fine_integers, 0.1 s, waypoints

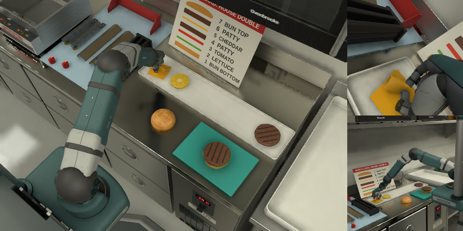R 709 266 17, 2 1 -100, 93 36 2, 0, tips 18 41 105, 19 57 106, 6 45 63. Base. Camera -46 -446 1207, 42 35 -84, 61 -79 -3
70852,26639,1710,17732,25824,215,0,1782,4093,10481,1866,5675,10643,623,4482,6285,0,0,0

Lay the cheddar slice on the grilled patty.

70852,26639,7710,17727,25829,220,97,1820,4572,10256,1919,5184,10412,623,4462,6305,-39,-1,10
